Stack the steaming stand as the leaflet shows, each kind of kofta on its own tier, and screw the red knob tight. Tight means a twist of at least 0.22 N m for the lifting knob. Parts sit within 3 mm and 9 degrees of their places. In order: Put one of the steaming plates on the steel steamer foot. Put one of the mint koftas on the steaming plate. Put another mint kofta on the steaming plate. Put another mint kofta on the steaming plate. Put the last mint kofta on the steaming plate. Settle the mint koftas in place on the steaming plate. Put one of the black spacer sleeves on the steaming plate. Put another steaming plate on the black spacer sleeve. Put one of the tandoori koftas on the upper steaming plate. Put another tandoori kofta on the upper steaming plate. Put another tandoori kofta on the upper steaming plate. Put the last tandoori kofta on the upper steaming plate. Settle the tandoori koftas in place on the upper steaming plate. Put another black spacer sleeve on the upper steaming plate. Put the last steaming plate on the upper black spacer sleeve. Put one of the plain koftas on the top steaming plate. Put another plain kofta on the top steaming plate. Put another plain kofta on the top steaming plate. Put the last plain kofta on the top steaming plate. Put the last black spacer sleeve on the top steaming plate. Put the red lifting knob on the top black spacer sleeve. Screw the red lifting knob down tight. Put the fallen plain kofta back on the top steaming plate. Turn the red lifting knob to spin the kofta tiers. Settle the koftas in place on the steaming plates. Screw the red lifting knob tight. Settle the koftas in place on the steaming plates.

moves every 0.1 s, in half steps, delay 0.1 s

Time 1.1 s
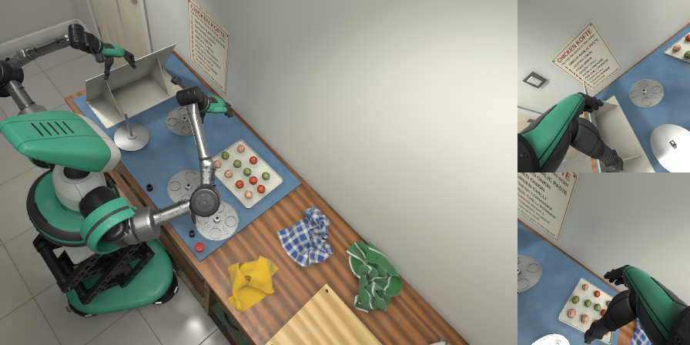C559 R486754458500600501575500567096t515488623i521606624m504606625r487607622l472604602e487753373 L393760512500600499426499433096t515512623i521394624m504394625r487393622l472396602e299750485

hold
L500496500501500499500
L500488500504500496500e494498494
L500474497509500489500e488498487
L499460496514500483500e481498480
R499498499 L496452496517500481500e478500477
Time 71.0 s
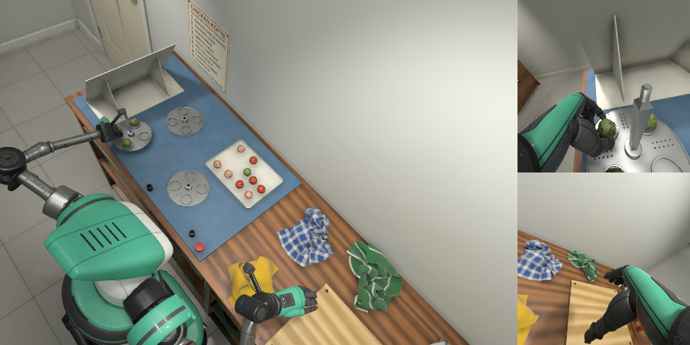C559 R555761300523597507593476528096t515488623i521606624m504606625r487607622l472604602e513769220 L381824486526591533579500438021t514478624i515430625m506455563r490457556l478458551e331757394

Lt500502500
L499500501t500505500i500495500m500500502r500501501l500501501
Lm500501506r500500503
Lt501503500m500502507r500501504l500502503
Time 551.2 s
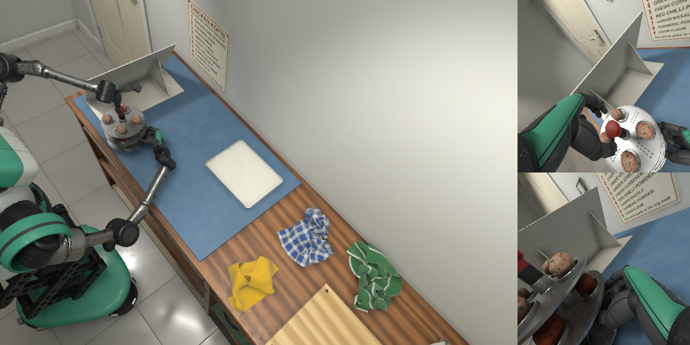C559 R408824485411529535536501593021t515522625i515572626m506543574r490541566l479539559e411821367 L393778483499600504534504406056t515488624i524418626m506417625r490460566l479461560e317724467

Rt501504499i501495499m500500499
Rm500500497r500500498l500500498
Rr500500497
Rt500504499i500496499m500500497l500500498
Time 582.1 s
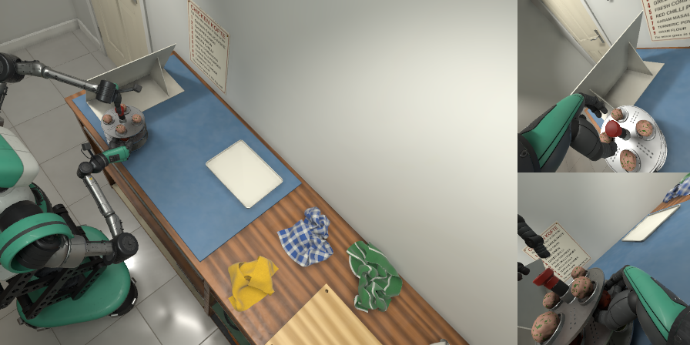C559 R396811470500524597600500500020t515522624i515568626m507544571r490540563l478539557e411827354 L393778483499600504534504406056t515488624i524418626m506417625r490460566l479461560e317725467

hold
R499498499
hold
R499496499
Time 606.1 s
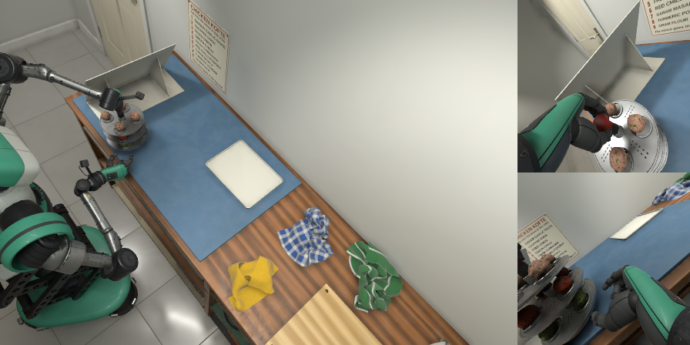C559 R394824454500533594600500500029t515516624i515578626m506543574r490540566l479539559e413829339 L393786483496600505534506406017t515465623i524433625m505433625r490457556l478458551e319726468

hold
L499484496503500503500
L499484496
hold
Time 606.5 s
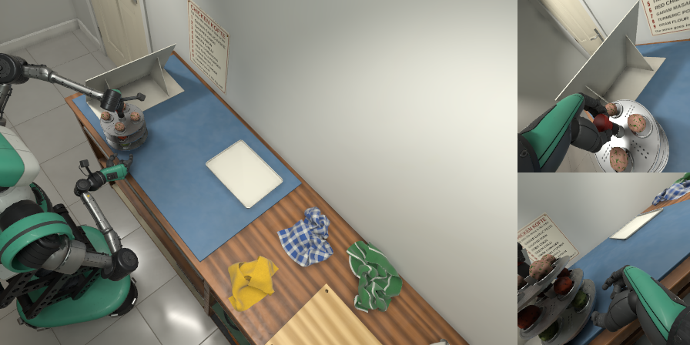C559 R394824454500533594600500500029t515516624i515578626m506543574r490540566l479539559e413829339 L393786483494600506533508406017t515465623i524433625m505433625r490457556l478458551e320726467

L497486494501500501500
hold
hold
L497482497
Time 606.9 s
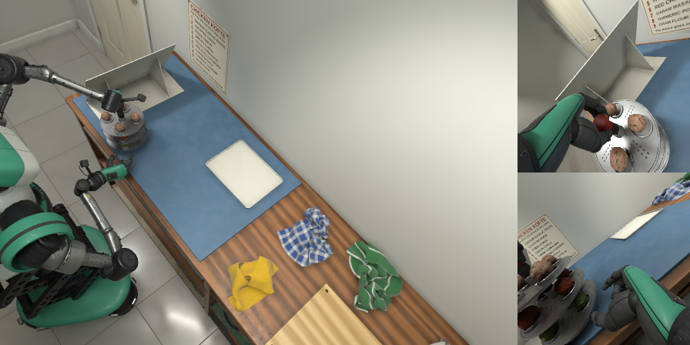C559 R394824454500533594600500500029t515516624i515578626m506543574r490540566l479539559e413829339 L393786483493600506533508406017t515465623i524433625m505433625r490457556l478458551e321727467

hold
hold
hold
hold
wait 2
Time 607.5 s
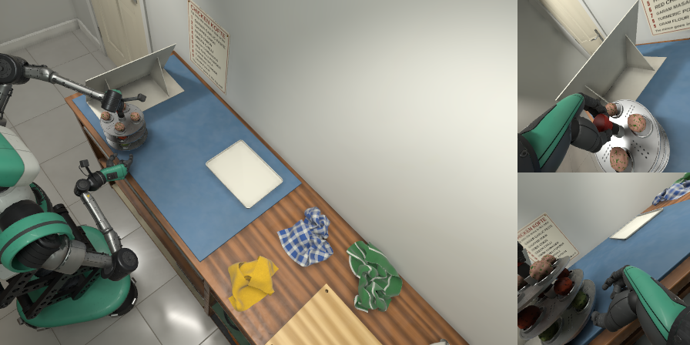C559 R394824454500533594600500500029t515516624i515578626m506543574r490540566l479539559e413829339 L393786483493600506533508406017t515465623i524433625m505433625r490457556l478458551e321727467

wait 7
L499484496503502500500
hold
L497484494501504501500
L497482494501504501500
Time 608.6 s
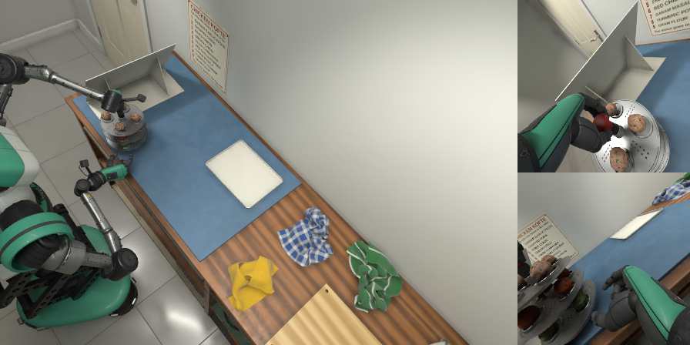C559 R394824454500533594600500500029t515516624i515578626m506543574r490540566l479539559e413829339 L393786483493599507532509406017t515465623i524433625m505433625r490457556l478458551e321727467

L497482494501506499500
L497482494501508499500e493494498
L496484496501508501500e492494500
L497484497501508501500e493494498
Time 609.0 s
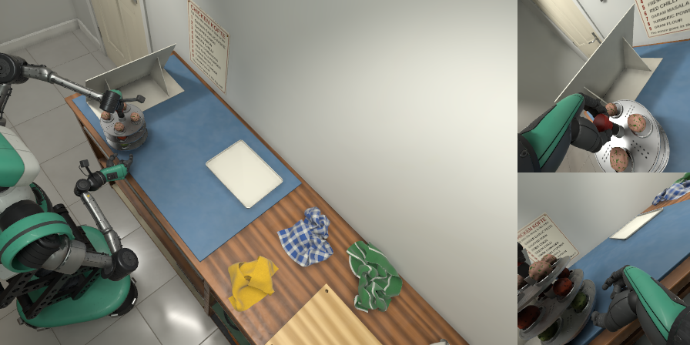C559 R394824454500533594600500500029t515516624i515578626m506543574r490540566l479539559e413829339 L393786483493600507529509405017t515465623i524433625m505433625r490457556l478458551e319726467

L497484497501510499500e489494500
L496484496501512499500e487494501
L497484494501512499500e487494501
L497482494503514500500e487494501
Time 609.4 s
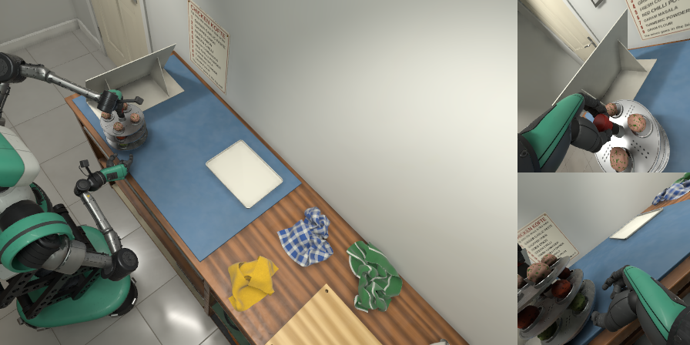C559 R394824454500533594600500500029t515516624i515578626m506543574r490540566l479539559e413829339 L393786483493600507522509403017t515465623i524433625m505433625r490457556l478458551e318726468

L497484494503516500500e486496503
L496482496501516499500e483496502
L496482496500518500500e482496504
L496482496500518500500e482496504
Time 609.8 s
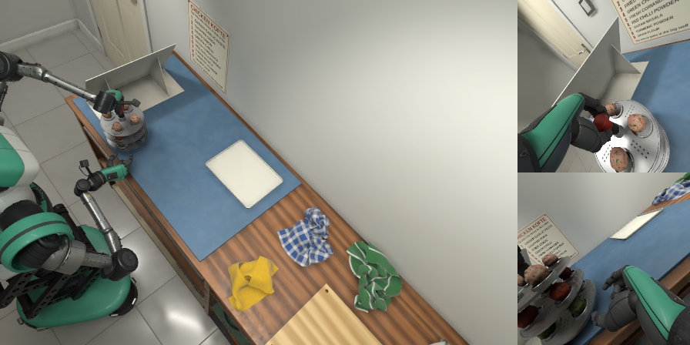C559 R394824454500533594600500500029t515516624i515578626m506543574r490540566l479539559e413829339 L393786483494599508512509401017t515465623i524433625m505433625r490457556l478458551e315726469

L497482494503520500500e482496504
L497484494503520500500e480498505
L497484494501522499500e476498507
L497482497501524499500e474500508
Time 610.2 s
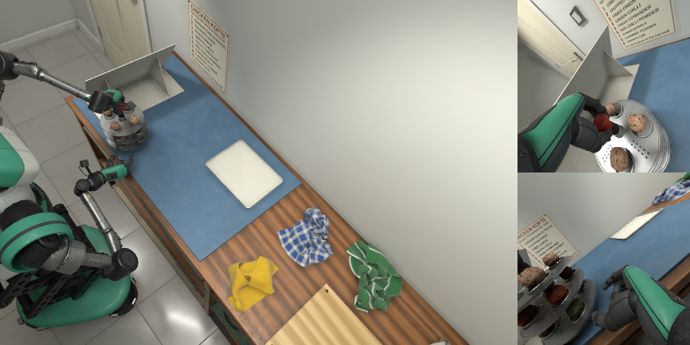C559 R394824454500533594600500500029t515516624i515578626m506543574r490540566l479539559e413829339 L393786483495599509498509400017t515465623i524433625m505433625r490457556l478458551e311726471

L496482496501524499500e474500508
L496484496501524499500e473504509
L497482494501526499500e473512515
L496484496501526499500e474522522
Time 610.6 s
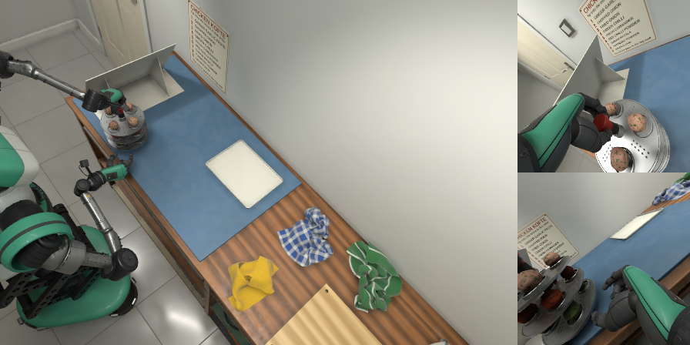C559 R394824454500533594600500500029t515516624i515578626m506543574r490540566l479539559e413829339 L393786483497599510482509402017t516465623i524433625m505433625r490457556l478458551e306727473

L496484496501526499500e473520521
L496484496501526499500e471512514
L496484496503528500500e473508509
L496482496501528499500e472508508
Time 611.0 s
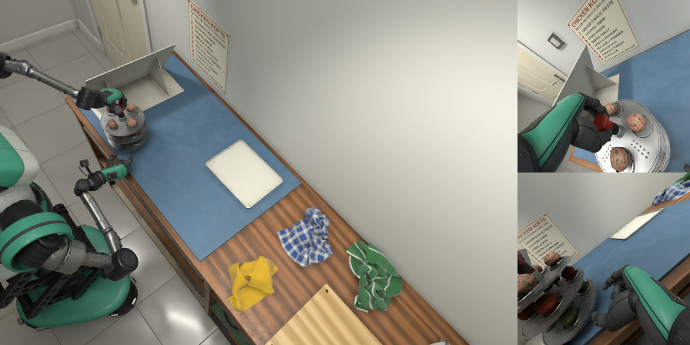C559 R394824454500533594600500500029t515516624i515578626m506543574r490540566l479539559e413829339 L392786483499600510464509407017t516465623i524433625m505433625r490457556l478458551e301731477

L496482496501526499500e472510508
L496482496501526499500e472510508
L497482494501526499500e473510507
L496482496501526499500e473510507
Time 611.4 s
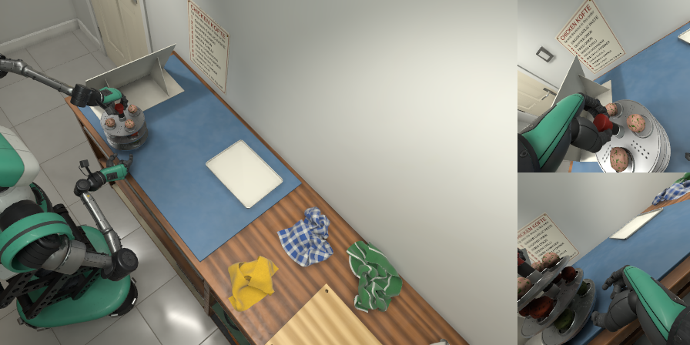C559 R394824454500533594600500500029t515516624i515578626m506543574r490540566l479539559e413829339 L392786483500599510447509415017t516465623i524433625m505433625r490457556l478458551e295734479

L496484496501526499500e473512507
L496484496501526499500e473512507
L496484496501524499500e477512505
L497484497501524499500e479514507
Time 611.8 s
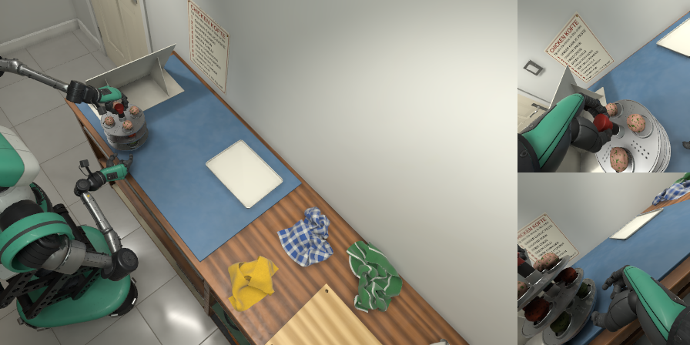C559 R394824454500533594600500500029t515516624i515578626m506543574r490540566l479539559e413829339 L392786483502599510433509426017t516465623i524433625m505433625r490457556l478458551e290736481

L499482496501522499500e480512505
L496482496501522499500e479510504
L497482494500520497500e480508502
L496482496500520497500e483508502
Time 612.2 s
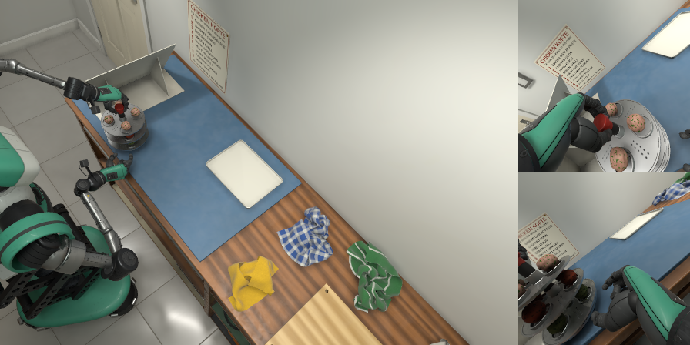C559 R394824454500533594600500500029t515516624i515578626m506543574r490540566l479539559e413829339 L392786483503599510422509438017t516465623i524433625m505433625r490457556l478458551e286739482

L496482496501518499500e486508503
L497482497501518499500e487506501
L499484496500516497500e490508501
L497484497500514497500e490508501
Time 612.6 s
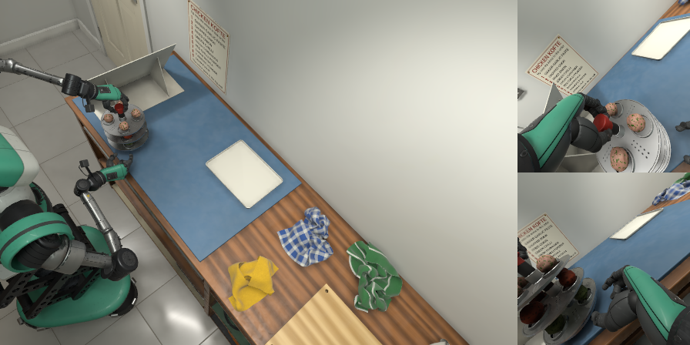C559 R394824454500533594600500500029t515516624i515578626m506543574r490540566l479539559e413829339 L392786484505599509415509449017t516465623i524433625m505433625r490457556l478458551e283742483

L496482496501514499500e490506501
L496482496501512499500e493506501
L497482494501510499500e494502500
L497484494500510497500e494502500
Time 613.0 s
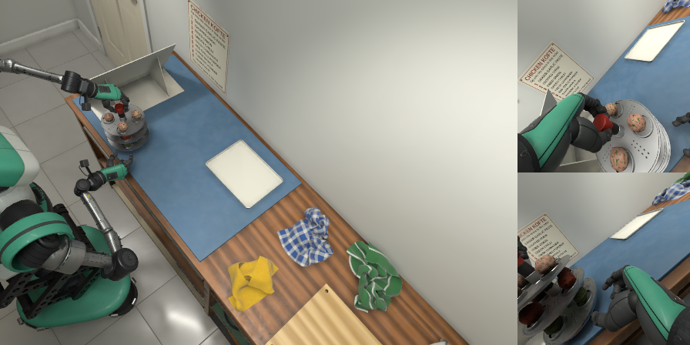C559 R394824454500533594600500500029t515516624i515578626m506543574r490540566l479539559e413829339 L392786484506599508410509457017t516465623i524433625m505433625r490457556l478458551e282743484

L499482496500508497500e494502500
L496482496501508499500e496500498
L496484496501506499500e499500499
L497482494501506499500e499498499
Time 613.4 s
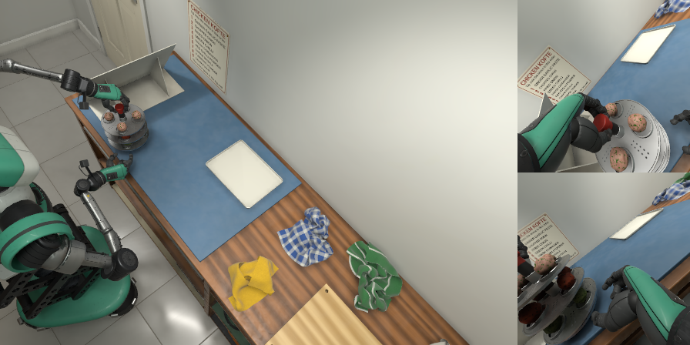C559 R394824454500533594600500500029t515516624i515578626m506543574r490540566l479539559e413829339 L392786484506600507408509463017t516465623i524433625m505433625r490457556l478458551e281744484

Le500500500
hold
L496484496500502497500
hold
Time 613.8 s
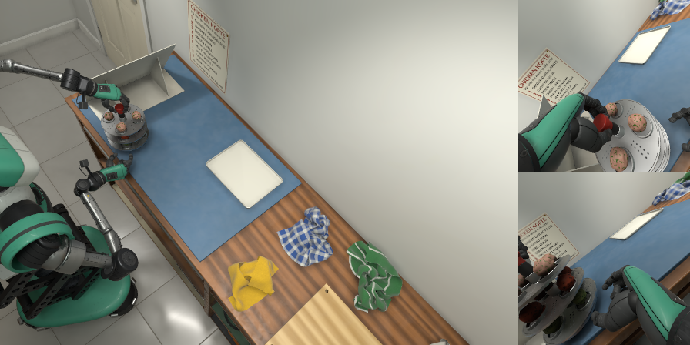C559 R394824454500533594600500500029t515516624i515578626m506543574r490540566l479539559e413829339 L392786484507600508407509465017t516465623i524433625m505433625r490457556l478458551e281745484

L497482494501502499500
hold
L499482496
hold
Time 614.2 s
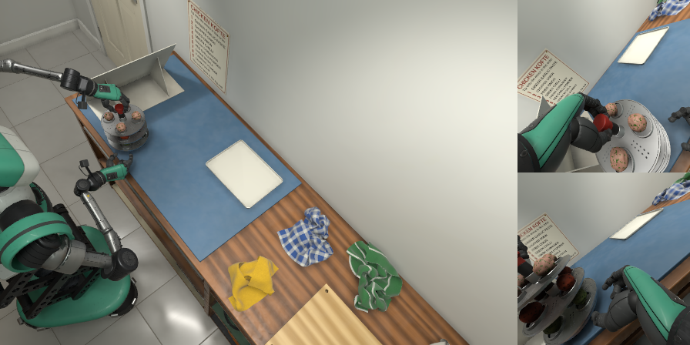C559 R394824454500533594600500500029t515516624i515578626m506543574r490540566l479539559e413829339 L392786484507600507406509466017t516465623i524433625m505433625r490457556l478458551e280745484

hold
hold
hold
hold
hold
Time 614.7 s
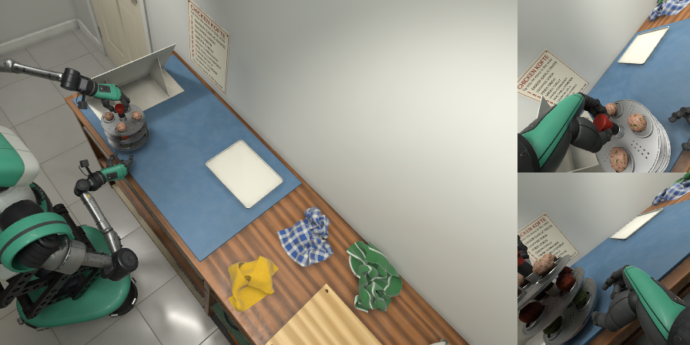C559 R394824454500533594600500500029t515516624i515578626m506543574r490540566l479539559e413829339 L392786484507599507406509466017t516465623i524433625m505433625r490457556l478458551e281745484

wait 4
L497482494500500500500
hold
L497482494501500501500
hold
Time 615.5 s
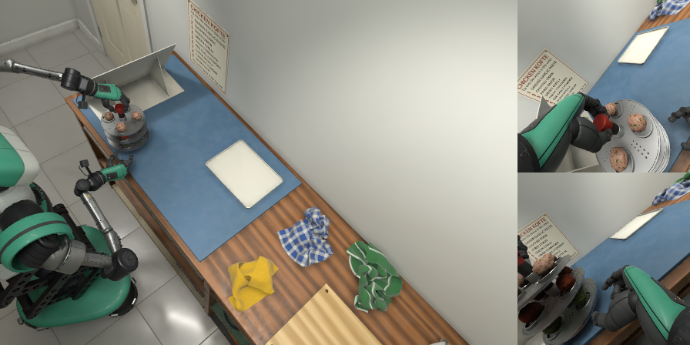C559 R394824454500533594600500500029t515516624i515578626m506543574r490540566l479539559e413829339 L392786484506600507406508466017t516465623i524433625m505433625r490457556l478458551e281745484

hold
hold
L499484496501500501500
hold
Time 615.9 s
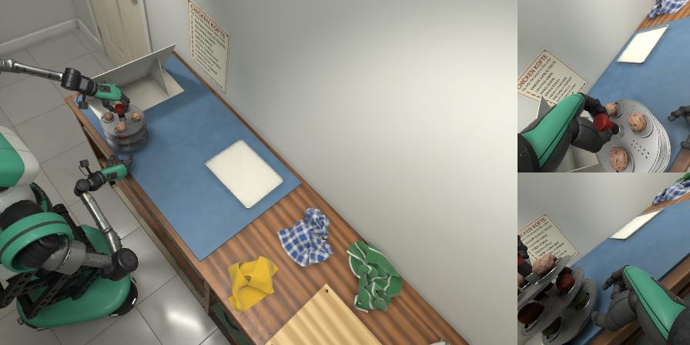C559 R394824454500533594600500500029t515516624i515578626m506543574r490540566l479539559e413829339 L392786484505600507406507466017t516465623i524433625m505433625r490457556l478458551e281745484

hold
L496482496
hold
hold
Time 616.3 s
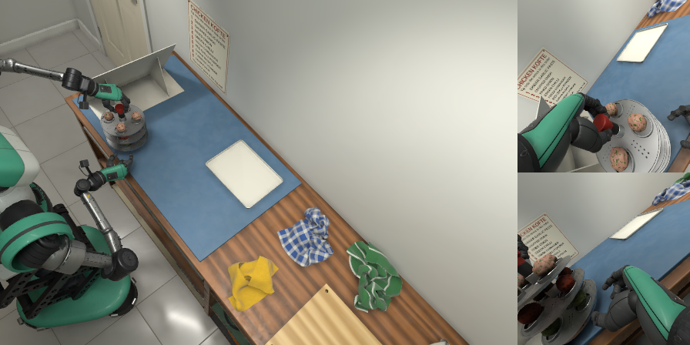C559 R394824454500533594600500500029t515516624i515578626m506543574r490540566l479539559e413829339 L392786484504600508406506466017t516465623i524433625m505433625r490457556l478458551e282744484

hold
hold
hold
hold
